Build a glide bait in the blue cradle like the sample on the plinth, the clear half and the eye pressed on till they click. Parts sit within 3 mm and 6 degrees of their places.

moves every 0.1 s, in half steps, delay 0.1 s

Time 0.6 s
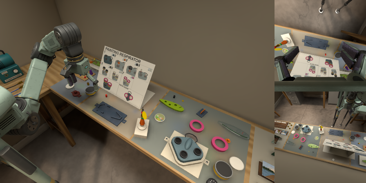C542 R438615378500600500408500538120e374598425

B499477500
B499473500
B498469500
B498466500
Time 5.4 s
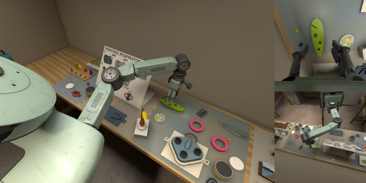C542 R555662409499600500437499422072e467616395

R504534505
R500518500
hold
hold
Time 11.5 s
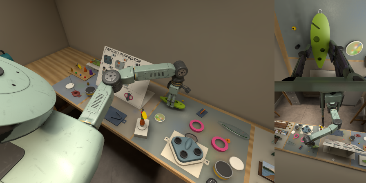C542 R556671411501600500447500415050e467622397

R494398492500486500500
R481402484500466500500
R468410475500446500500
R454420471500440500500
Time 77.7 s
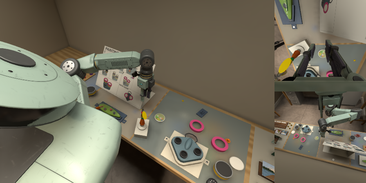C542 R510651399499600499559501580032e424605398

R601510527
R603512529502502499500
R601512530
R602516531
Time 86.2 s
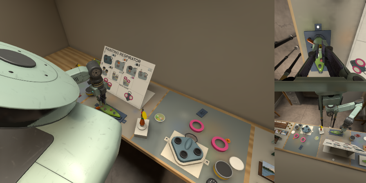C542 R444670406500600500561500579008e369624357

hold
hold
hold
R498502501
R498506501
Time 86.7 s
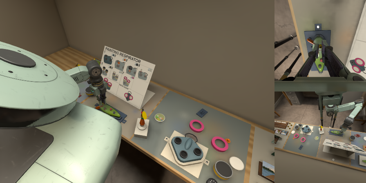C542 R444670406500600500561499579008e369624357

hold
hold
hold
R498500501500500500512
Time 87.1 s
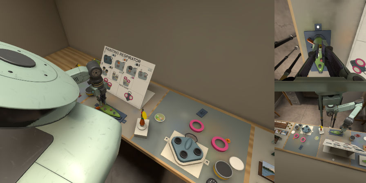C542 R444670406500600500561499579008e369624357

hold
hold
hold
hold
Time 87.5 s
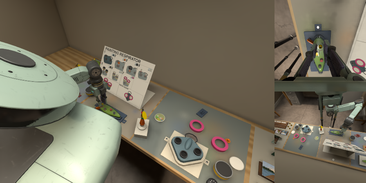C542 R443670406500600500561499579021e368624357

hold
R500490500501500502504
R500478500501500502516
R500460497
R499444493499500498525
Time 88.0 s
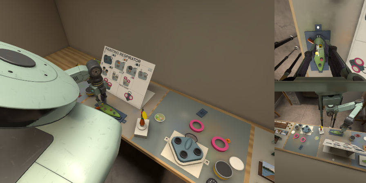C542 R443668406500600501561499579029e369622357

R493430485
R489422475500500500524e500474482
R489428475
R490438479500500500511
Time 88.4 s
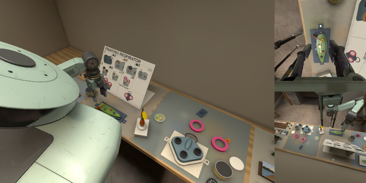C542 R442653403500600501561499579059e369617354

R494456484
R497474490
R499490496
R499498498
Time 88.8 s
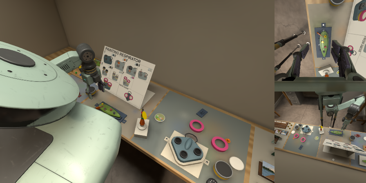C542 R441643399500600502561499579070e370613351

hold
hold
hold
hold
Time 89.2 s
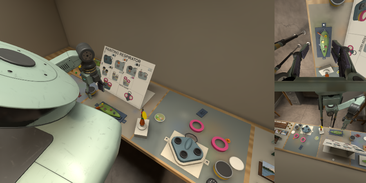C542 R441643399500600501561499579070e370612351

hold
hold
hold
hold
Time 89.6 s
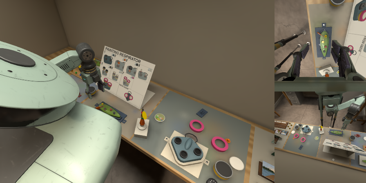C542 R441643399500600501561499579070e370612351

done
